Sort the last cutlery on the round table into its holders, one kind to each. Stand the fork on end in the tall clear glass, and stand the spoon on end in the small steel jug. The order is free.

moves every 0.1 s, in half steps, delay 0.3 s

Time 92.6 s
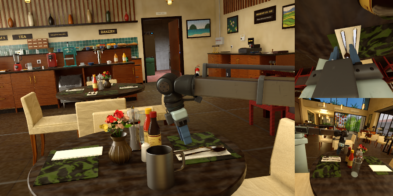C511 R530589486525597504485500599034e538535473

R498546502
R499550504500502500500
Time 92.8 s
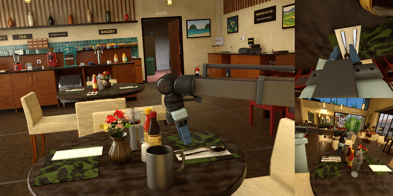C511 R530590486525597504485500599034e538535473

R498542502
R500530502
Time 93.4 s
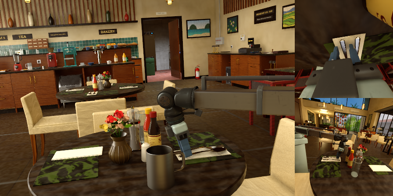C511 R530602487526597504486500599034e538546474

R500500500500500500466
hold
hold
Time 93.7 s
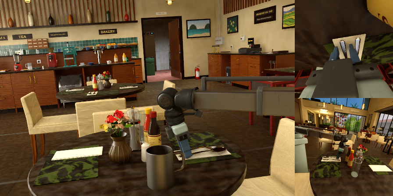C511 R530603487525597504486500599034e538547474

hold
hold
hold
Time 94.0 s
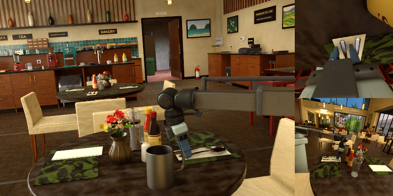C511 R530603487525597504486500599034e538547474

hold
hold
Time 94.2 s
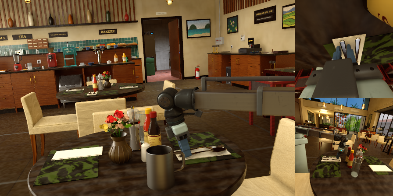C511 R530603487525597504486500599016e538547474

R500496500
R500478500
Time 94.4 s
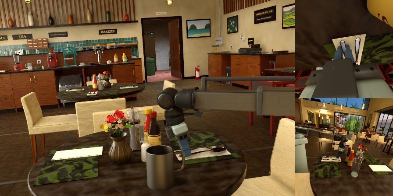C511 R530603487525597504486500599013e538547474

R500458498500500502500
R499436490499500506500
R498422480497500512500
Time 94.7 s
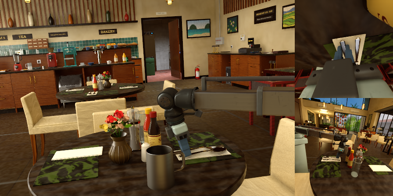C511 R530602487525597504486500599013e538547474

R492408469497500523500
R485404460496500531500
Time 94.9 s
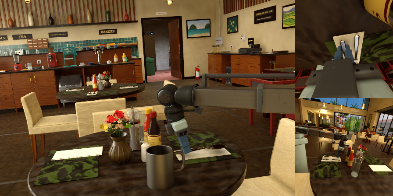C511 R530598487525597504486500599013e538543473

R476398453495500539500
R468400450493500543500
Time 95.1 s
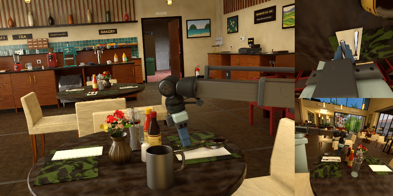C511 R530589484520598503486500599013e541535472

R459400449492500547500
R453402447492502551500
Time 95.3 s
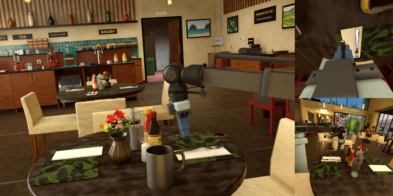C511 R528579480509600502486500599013e546525469

R451400442493502555500
R448402440491502558500
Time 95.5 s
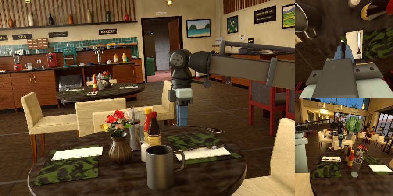C511 R525567475493600499486500599013e551515465

R446408438491504558500
R444416434491504562500
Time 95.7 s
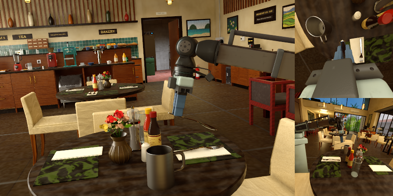C511 R520557469474597497486500599013e557507461

R441438433493504561500
R446466438495504557500
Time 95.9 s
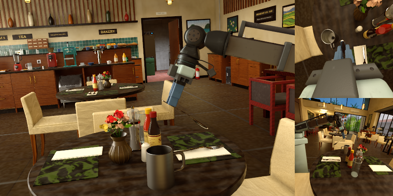C511 R514546463455589494487500599013e562502456

R451488444494504551500
R458504455495502543500
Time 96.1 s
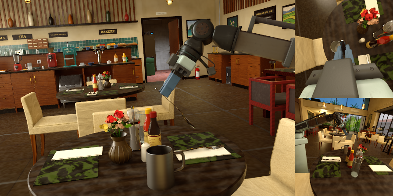C511 R508537455436576493489500599013e567500450

R468512466498502532500
R479512476499502522500
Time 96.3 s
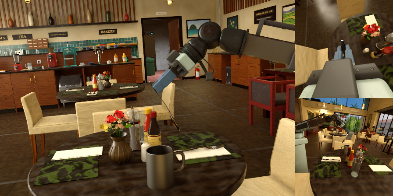C511 R502532448421561492490500600013e570504444

R489508489499502512500
hold
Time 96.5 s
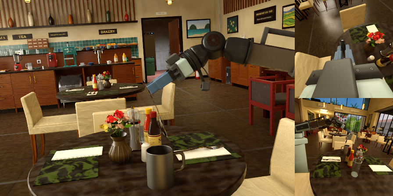C511 R498532443412547492491500600013e571511440

hold
hold
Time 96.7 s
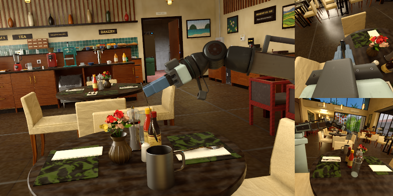C511 R495533441408539493492500600013e571516437

R500520498
R500540498
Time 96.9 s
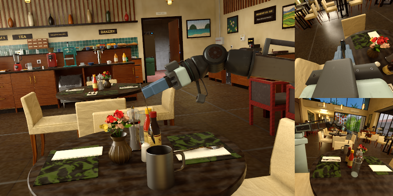C511 R495534440407537493493500600013e571518436

R500558500
R500572500
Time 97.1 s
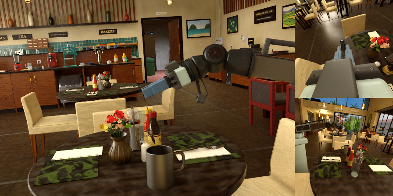C511 R495534440407537493493500600013e571518436

R500580500
R500582500
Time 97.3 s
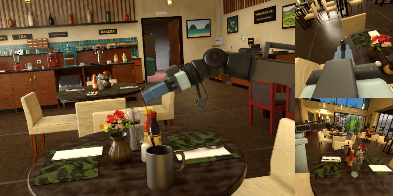C511 R494538440407537493493500600013e571521436

R502576500
R502562500
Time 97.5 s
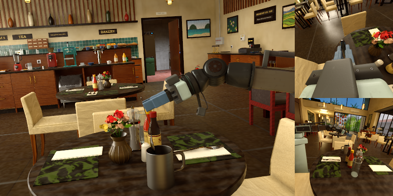C511 R494546440407537493493500600013e571528436

R500544500
R500530500
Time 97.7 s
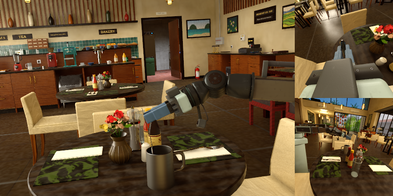C511 R494555440407537493493500600013e571536436

R500516500
hold
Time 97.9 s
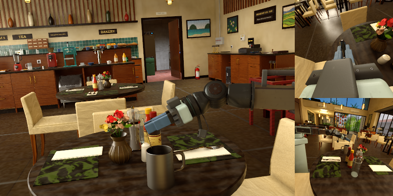C511 R495562440407537493493500600013e572541436

hold
R500502500500500500521
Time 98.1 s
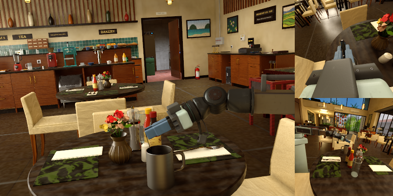C511 R495565440407537493493500600013e572544436

hold
hold
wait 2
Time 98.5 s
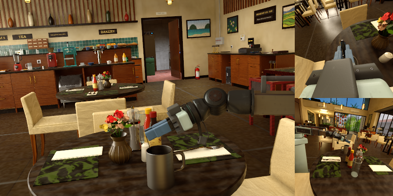C511 R495566440407537493493500600013e572545436

hold
hold
